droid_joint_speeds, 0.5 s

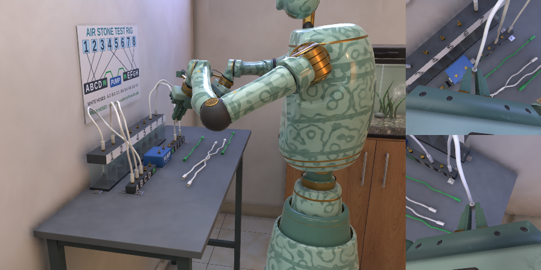R joints 56 66 -58 129 73 -87 46, 481 -265 939, 53 10 -84, 56 -78 27, 10. L joints 68 33 -62 115 80 -102 46, 528 80 974, 48 -27 -84, -75 -61 -24, 10. Torso joints 309. Base. Camera 117 1405 1304, 22 -93 -28, -97 -23 0

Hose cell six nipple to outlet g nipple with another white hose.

[-0.23, -0.14, 0.08, 0.13, -0.70, 0.16, 0.71, 1.00, -0.21, -0.01, 0.22, -0.05, -0.54, 0.52, 0.10, 1.00, 0.000, 0.000, 0.000, 0.000]
